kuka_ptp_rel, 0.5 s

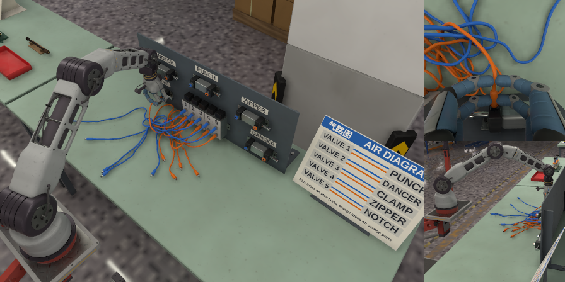R joints -19 54 65 -1 58 -69, 977 228 77, 6 0 -100, 2 100 0, 0, tips 19 -7 129, 18 9 131, -18 10 131, -18 -12 131. Torso joints 402. Base. Camera 278 -740 1089, 50 45 -74, 65 -76 -2

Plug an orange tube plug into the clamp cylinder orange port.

PTP_REL {A1 -0.04, A2 0.02, A3 0.10, A4 -0.01, A5 -0.11, A6 0.05}
GRIP(14.5)
SET_thumb({thumb_x -0.3, thumb_y -21.4, thumb_z 10.7})
SET_index({index_x 0.0, index_y 29.9, index_z 17.4})
SET_middle({middle_x 0.0, middle_y 29.8, middle_z 17.4})
SET_ring({ring_x 0.0, ring_y -28.4, ring_z 17.5})
